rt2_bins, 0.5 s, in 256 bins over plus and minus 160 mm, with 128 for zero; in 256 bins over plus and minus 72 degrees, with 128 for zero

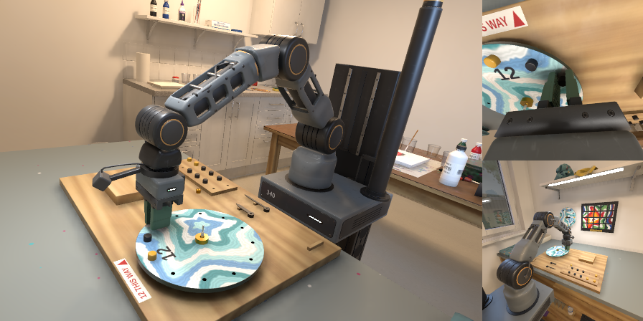R 608 33 62, 0 0 -100, -1 -100 0, 14. Base. Camera 858 516 393, -65 -69 -33, -75 65 12

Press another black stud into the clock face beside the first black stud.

0 128 128 126 128 129 128 185 128 128 128
